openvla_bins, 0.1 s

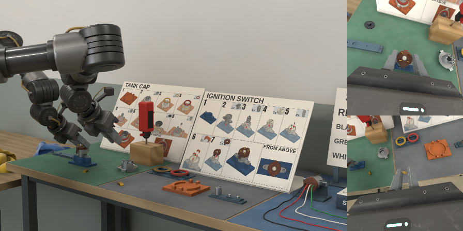R -177 71 1635, 45 59 67, 79 10 -61, 16. L -331 102 1953, 49 53 69, 77 11 -63, 41. Base. Camera 491, 1 -99 -16

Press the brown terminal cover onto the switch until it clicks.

128 128 128 128 128 128 38 128 129 128 128 128 128 72 128 128 128
